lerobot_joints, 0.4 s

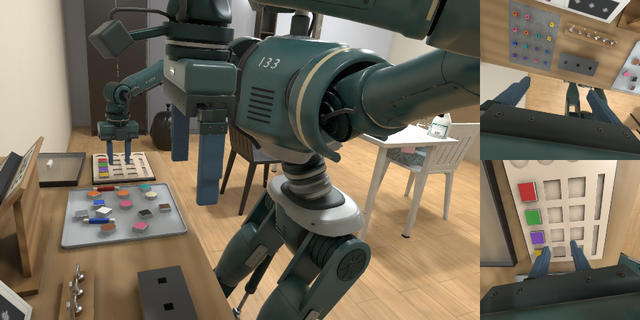R joints 100 80 -120 112 -96 70 -66, 372 -397 53, 0 0 -100, -99 -15 0, 39. L joints -20 112 42 121 118 -96 44, 333 316 309, 0 0 -100, 0 -100 0, 110. Torso joints 367. Base. Camera 428 661 455, -38 -86 -34, -92 37 9
{"right_j1.pos": 99.7, "right_j2.pos": 80.0, "right_j3.pos": -120.1, "right_j4.pos": 111.6, "right_j5.pos": -96.1, "right_j6.pos": 70.0, "right_j7.pos": -66.5, "right_grip.pos": 35, "left_j1.pos": -20.1, "left_j2.pos": 111.8, "left_j3.pos": 42.3, "left_j4.pos": 121.2, "left_j5.pos": 118.3, "left_j6.pos": -95.9, "left_j7.pos": 44.4, "left_grip.pos": 100, "t1.pos": 366.7, "forward.pos": 0.0, "left.pos": 0.0, "turn_left.pos": 0.0}

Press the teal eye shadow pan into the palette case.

{"right_j1.pos": 96.6, "right_j2.pos": 75.5, "right_j3.pos": -119.1, "right_j4.pos": 126.8, "right_j5.pos": -102.5, "right_j6.pos": 70.8, "right_j7.pos": -53.2, "right_grip.pos": 35, "left_j1.pos": -20.1, "left_j2.pos": 111.8, "left_j3.pos": 42.4, "left_j4.pos": 121.2, "left_j5.pos": 118.3, "left_j6.pos": -95.9, "left_j7.pos": 44.4, "left_grip.pos": 100, "t1.pos": 366.7, "forward.pos": 0.0, "left.pos": 0.0, "turn_left.pos": 0.0}
